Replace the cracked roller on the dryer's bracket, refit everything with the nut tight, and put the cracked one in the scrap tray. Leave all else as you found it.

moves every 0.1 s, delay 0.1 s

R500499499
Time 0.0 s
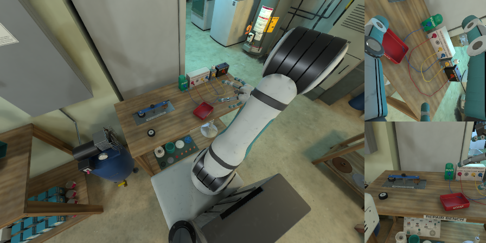C556 R570647401449555566576494564158t500410647i585472647m553573647r447573647l415472647e553539310

Ri502499499l498499499
Ri510497495l490497495
Ri519494489l481494489
Ri518494489l482494489
Ri516495489l484495489
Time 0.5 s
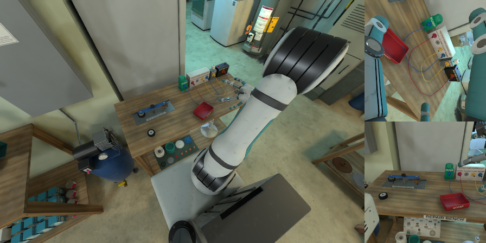C556 R570647401449555566576494564158t500410647i598468640m553573647r447573647l402468640e553539310

Ri512496491l488496491
Ri507498494l493498494
Ri504499496l496499496
hold
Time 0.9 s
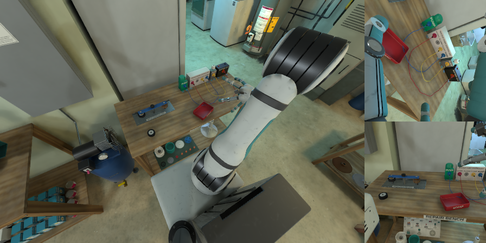C556 R570647401449555566576494564158t500410647i611464631m553573647r447573647l389464631e553539310

R495500500499499500500t500504500m498497500r502497500
R489501502497498501500t500507500m496494500r504494500
R478502504494497502500t500510500m494492500r506492500
R466503507491495504500t500510500m494492500r506492500
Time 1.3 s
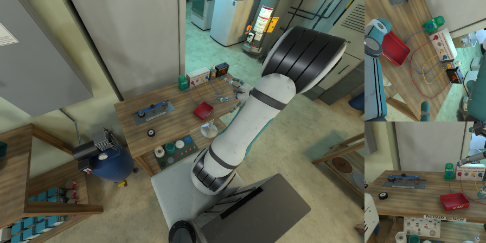C556 R567648401447557563575497566153t500415647i612464629m550568647r450568647l388464629e552539310

R455504508488493504500t500509500m494491500r506491500
R449505510486492504500t500507500m494491500r506491500
R446506510484491503500t500505500m494491500r506491500
R446507510484491501500t500505500m493491500r507491500
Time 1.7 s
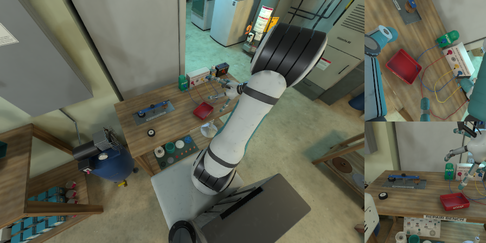C556 R548650405438564546568514572128t500427647i612464629m542558647r458558647l388464629e547539314

R446508510484492500500t500506500m493491500r507491500
R446508510485493498500t500507500m493491500r507491500
R446509509485493496500t500508500m493491500r507491500
R446509509485494495500t500508500m493491500r507491500
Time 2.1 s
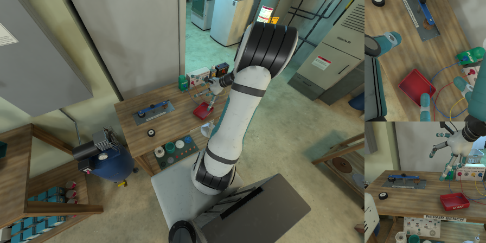C557 R525654408435573522560530574106t500434647i612464629m534547647r466547647l388464629e540540322

R447510509486495494500t500509500m493491500r507491500
R447511509487496492500t500509500m493490500r507490500
R447512509488497491500t500509500m493490500r507490500
R447513509489498490500t500509500m493490500r507490500
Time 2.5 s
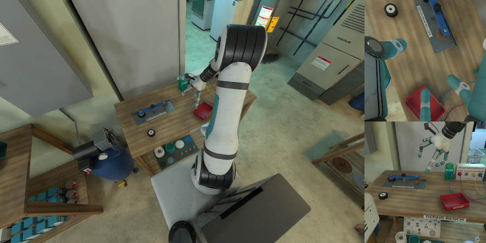C557 R502659412443582502558539571081t500445647i612464629m526537647r474537647l388464629e531544330

R447514509490500489500t500510500m493490500r507490500
R448514508492501487500t500511500m496495500r504495500
R448516508494503486500t500511499m496495499r504495499
R448517508495504486500t500511499
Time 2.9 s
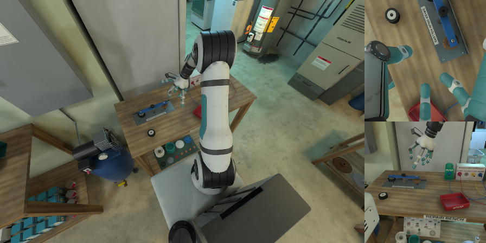C557 R480666416459590489565537566057t500457647i612464629m519527647r481527647l388464629e518550338

R449519507497506486500t500511500
R450520507499508485500t500502499m498497499r502497499
R451522507501509485500t500506497i498500502m495493497r505493497l502500502
R452523507503510485500t500502500i501500500m500500501r500500501l499500500
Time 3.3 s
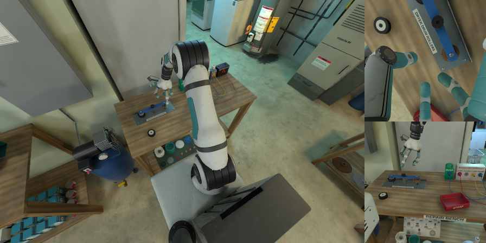C557 R459675419479597488578524558045t500467646i612464629m517524646r483524646l388464629e503559344

R456523506505511487500t500503500i500500501m500499500r500499500l500500501
R461522505506512489500t500507498i496501504m497496498r503496498l504501504
R471519504506511491500t500499501i499500500m502502501r498502501l501500500
R481513502505507494500t500499501i501500499m502503501r498503501l499500499
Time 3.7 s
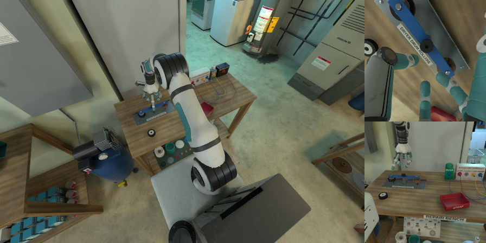C557 R441685422496600496589505545036t500473644i611464631m515520645r485520645l389464631e489571346

R491506501503504497500t500497502
R498501500
R501499500
hold
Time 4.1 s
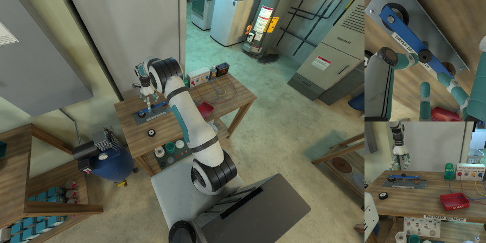C557 R437688423501600500591499540044t500470646i613463629m517524646r483524646l387463629e484575346

hold
hold
hold
R503498499
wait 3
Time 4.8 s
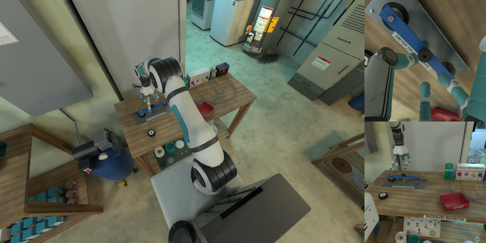C557 R438688422500600500591500541044t500470646i613463629m517524646r483524646l387463629e484575346

R501504499
R502510499
R502520498
R502527499
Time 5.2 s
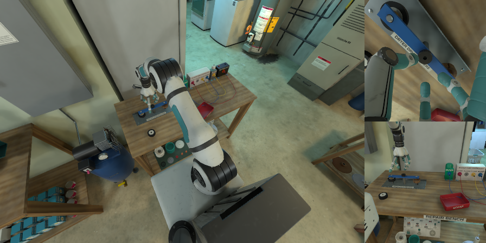C557 R438691422500600500591500541044t500470646i613463629m517524646r483524646l387463629e484576347

R501529498
R501524499
R502517499
R502510500t500501500m499499500r501499500
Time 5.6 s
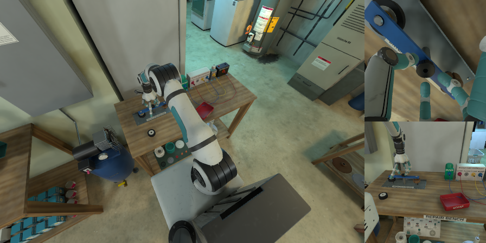C557 R438702422501600500591500541044t500470646i613463629m517524646r483524646l387463629e482582349

R501504500t500504500m497496500r503496500
Rt500504500
Rt500504500m497496500r503496500
Rt500504500m497496500r503496500
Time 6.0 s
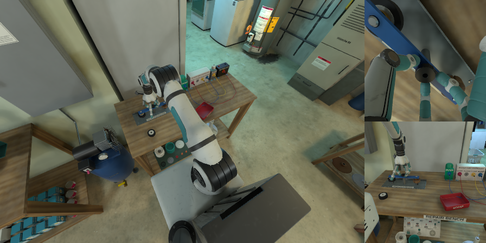C557 R438705422500600500591500541036t500473646i613463629m515521647r485521647l387463629e482584350

Rt500504500m497496500r503496500
Rt500504500m497496500r503496500
Rt500504500m497496500r500499500
R501499499500498501500t500504498i499500501m498497498r502496498l501500501
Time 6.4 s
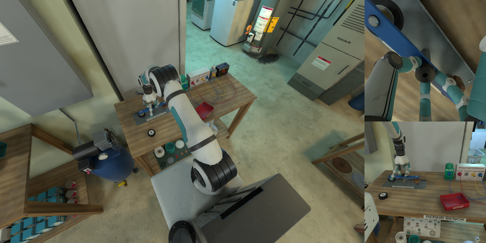C557 R438704422500600500591500541029t500477647i613463629m513518647r487518647l387463629e482584350

R501499499500492501500t500511494i495501504m494491494r507491494l505501504
R501499499500484500500t500518489i494502505m490485490r511485490l506502505
R501499499500474500500t500517490i494502505m491486491r510486491l506502505
R501498499500466500500t500516491i494502505l506502505
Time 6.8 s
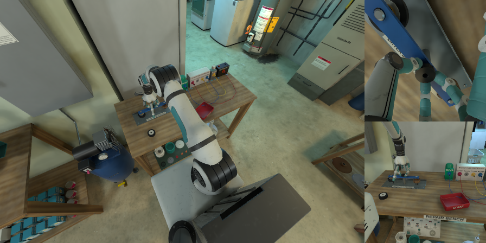C557 R438705422500600500583500555026t500479646i609465633m512517646r488517646l391465633e482584350

R502498499500457500500t500514493i494502505m492488493r508487493l506502505
R501498499500450500500t500516492i494502505m491487492r509486492l506502505
R501498499500447500500t500518490i494502504m490486491r510484491l506502504
R501498499500446500500t500519489i494502504m489485490r511484490l506502504
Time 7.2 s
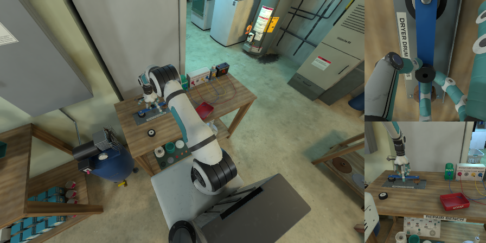C557 R438705422500600500532500595026t500479646i602467638m512517646r488518646l398467638e482584350

R502498499500446500500i494502504l506502504
R502498499500446500500i494502504l506502504
R502498499500445500500
R501498499500445500500
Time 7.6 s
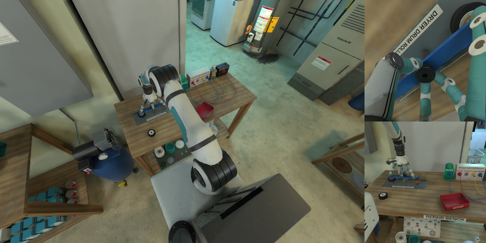C557 R438705422500600500455500589025t500480646i595469643m511517646r488518646l405469643e482584350

R501498500499446500500
R501498500499446500500
R502498500500446500500
R502498499500446501500
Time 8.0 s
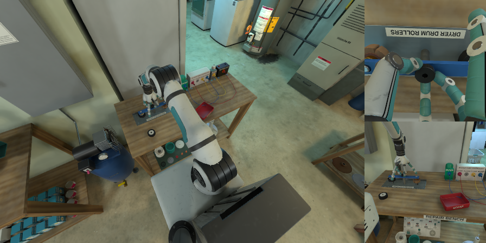C557 R438704422500600500405500530025t500480646i593470644m511517646r488517646l407470644e482584350

R501498499500446500500
R501498500500446500500
R501498500500446500500
R501498500500446500500
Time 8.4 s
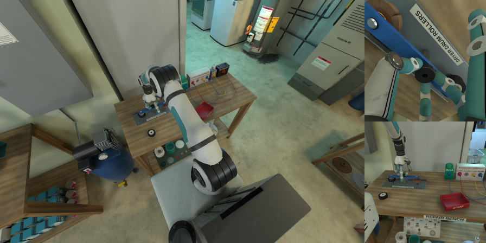C557 R438704422500600500412500453025t500479646i593470644m511517646r488517646l407470644e482584350

R501498499500445500500
R501498499500445501500
R501498499500446501500
R501498499500447500500t500514492m493489493r508487492
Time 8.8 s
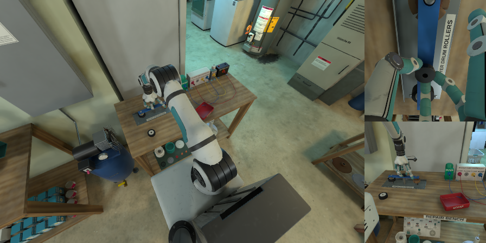C557 R438704422500600500472500404025t500479646i593470644m511516646r488517646l407470644e482584350

R501498499500453500500t500505498m497496498r503495498
R501498499500462500500t500499500m500501500r500501500
R501498500500478500500m500501500
R501499500500492500500t500500499r500501499
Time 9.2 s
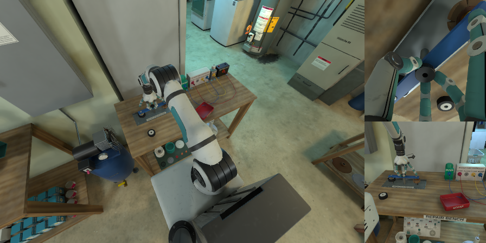C557 R438704422500600500534500406028t500477647i593470644m512518647r487518647l407470644e482584350

Rt500500499m500500499r500501499
Rt500498499m501502499r498502499
Rt500497500m502502499r498502500
R502498499500502501500t500498500
R502498499500515501500i507498495l493498495
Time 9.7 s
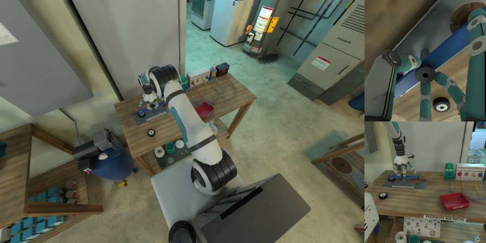C557 R438704422500600500536500407033t500475646i593470644m513520646r486520646l407470644e482584350

R502499499500531500500t500500501i511496493m501501501l489496493
R501499500500543500500t500499501i512496492m501501501l488496492
R501499500500550500500i511496491l489496491
R501499499500553500500i509497492l491497492
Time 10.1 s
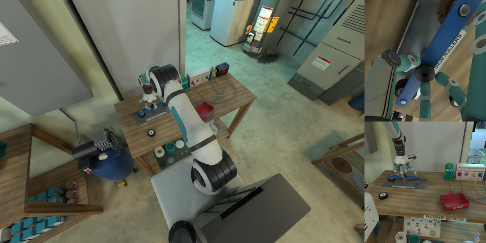C557 R438704422500600500498500400035t500474646i603466638m515521646r485521646l397466638e482584350

R502499499500553500500
R501499499500553500500i507498493l493498493
R501499500500554500500l494498494
R501499500500554500500i504499496l496499496
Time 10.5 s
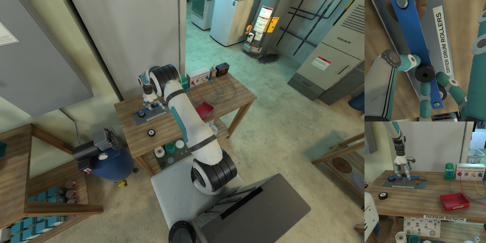C557 R438704422500600500428500430036t500474647i609465633m515521647r485521646l391465633e482583350

R502499499500553500500
R502499499500553500500
R501499499500554500500
R501499500500554500500
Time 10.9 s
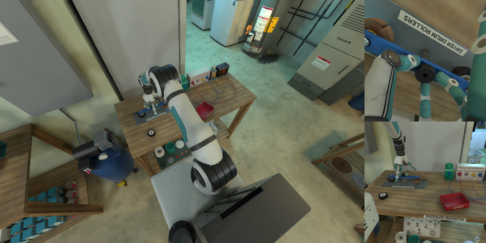C557 R438704422500600500400500502036t500474647i609465633m515521647r485521646l391465633e482583350

R501499500500553500500
R501499500500553500500
R501499499500553501500
R501498499500553501500
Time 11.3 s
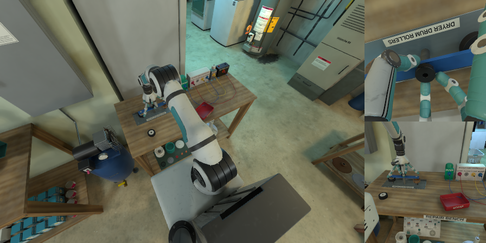C557 R438704422500600500431500572036t500474647i609465633m515521647r485521646l391465633e482584350

R502498499500554500500
R502499500500554500500
R501499500500553500500
R501499500500553500500
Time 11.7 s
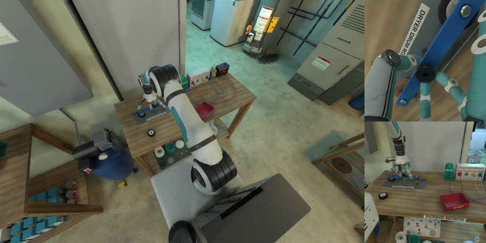C557 R438704422500600500502500600036t500474647i609465633m515521647r485521646l391465633e482584350

R501499499500553500500
R502499499500554500500
R502499499500554500500
R501499500500553500500
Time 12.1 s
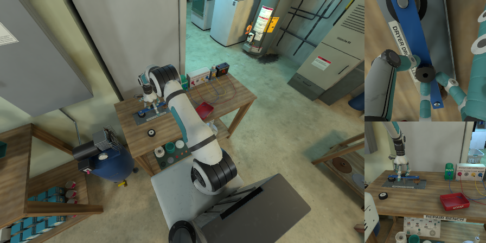C557 R438704422500600500572500569036t500474647i609465633m515521647r485521646l391465633e482584350

R501499500501553500500
R501499499501554500500
R501498499500554501500
R501498499500553501500
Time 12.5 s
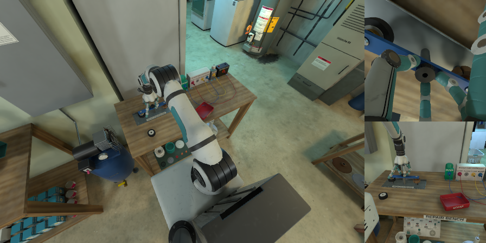C557 R438704422500600500600500498036t500474647i609465633m515521647r485521646l391465633e482584350

R502499500500549500500
R502499500500542500500t500501500m500499500
R501499500500528500500t500504500m498497500r502497500
R501499499t500505500m497496500r502496500
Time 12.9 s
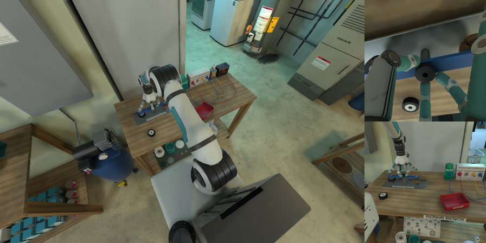C557 R438704422500600500574500433036t500474647i609465633m515521647r485521646l391465633e482584350

Rt500505500m497496500r502496500
R502499499500499500500t500505500m497496500r503496500
R501499500500488500500t500500499m500499500r503496500
R501499500500473500500t500503499m499498499r501499500
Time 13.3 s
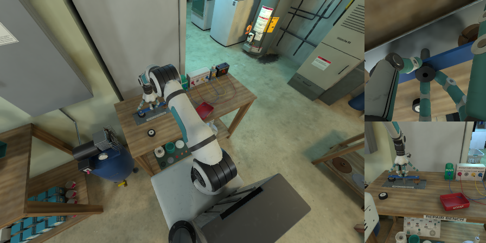C557 R438704422500600500567500426028t500478647i609465633m513518647r487517647l391465633e482584350

R501499499500460500500t500509495i502499498m496493496r504495496l498499498
R501499500500452500500t500516492i499500501m492488493r508491493l501500500
R501499500500448500500t500518490i496501503m490486491r510488491l504501503
R502498499500446501500i495502504l505502504
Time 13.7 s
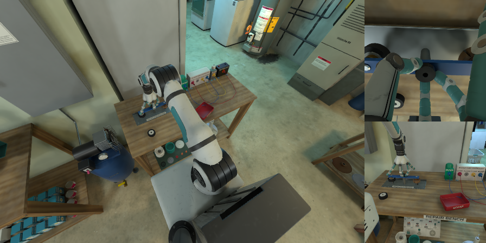C557 R438704422500600500595500470025t500480646i608465634m512517647r488516646l392465634e482584350

R502498499500446501500i494502504l504501503
R502498499500447500500i494502504
R501498499500447500500i494502504
R501498500500446500500i493502504l499500500
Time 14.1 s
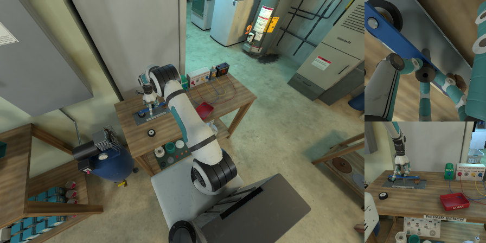C557 R438704422500600500589500546025t500480646i601467638m512517646r488516646l401468640e482584350

R501498500500446500500t500516491i493502504
R501498499500447500500
R501498499500447500500i495502503l501500500
R501498500500446500500i496502502m491486492l503501502
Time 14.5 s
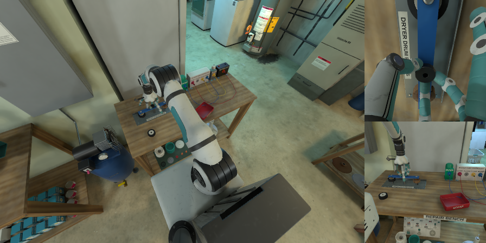C557 R438704422500600500530500595025t500480646i594469643m512517646r488516646l400468640e482584350

R501498500500446500500
R501498499500447500500i498501501l504501502
R501498499500447500500
R501498499500446500500
